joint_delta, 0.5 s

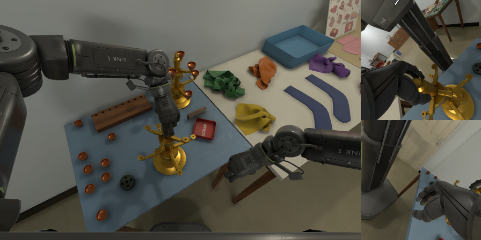R joints 78 71 -114 128 -81 42 116, 293 -182 182, 0 0 -100, -26 97 0, 20, tips 13 23 105, 20 56 105, 5 56 106, -8 34 55, -18 33 50. L joints 98 21 -118 86 -42 75 70, 429 48 265, 0 0 -100, 93 37 0, 36, tips 13 -15 105, 20 -64 105, 5 -63 105, -8 -34 53, -19 -33 47. Torso joints 871. Base. Head 0 54. Camera 127 -1 731, 58 0 -81, 0 -100 0

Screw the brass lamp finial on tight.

R500501500500500500500501t500500500i500500500m500500500r500500500l500500500 L563606427657516190825501t500500500i500500500m500500500r500501502l501500502 B500500500 E501500
